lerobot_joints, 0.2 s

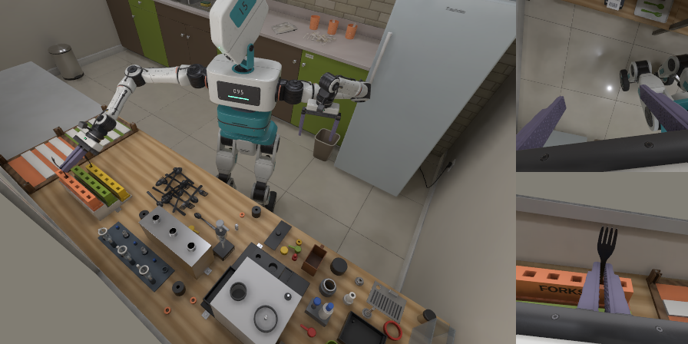R joints 71 82 -86 86 19 -28 78, 616 -641 172, 84 -37 -39, -40 -91 0, 8. L joints 86 105 -46 139 123 -114 41, 199 379 264, 0 0 -100, 0 -100 0, 128. Torso joints 327. Base. Camera 1148 314 1016, -65 -13 -75, -24 97 4
{"right_j1.pos": 70.9, "right_j2.pos": 82.3, "right_j3.pos": -86.1, "right_j4.pos": 86.3, "right_j5.pos": 19.3, "right_j6.pos": -27.5, "right_j7.pos": 78.5, "right_grip.pos": 6, "left_j1.pos": 86.1, "left_j2.pos": 104.8, "left_j3.pos": -46.5, "left_j4.pos": 138.5, "left_j5.pos": 122.5, "left_j6.pos": -114.2, "left_j7.pos": 41.3, "left_grip.pos": 100, "t1.pos": 327.0, "forward.pos": 0.0, "left.pos": 0.0, "turn_left.pos": 0.0}

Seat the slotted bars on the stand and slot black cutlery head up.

{"right_j1.pos": 70.0, "right_j2.pos": 81.9, "right_j3.pos": -86.1, "right_j4.pos": 85.8, "right_j5.pos": 17.8, "right_j6.pos": -27.1, "right_j7.pos": 80.1, "right_grip.pos": 0, "left_j1.pos": 86.1, "left_j2.pos": 104.8, "left_j3.pos": -46.5, "left_j4.pos": 138.5, "left_j5.pos": 122.5, "left_j6.pos": -114.2, "left_j7.pos": 41.4, "left_grip.pos": 100, "t1.pos": 327.0, "forward.pos": 0.3, "left.pos": 0.1, "turn_left.pos": 0.0}
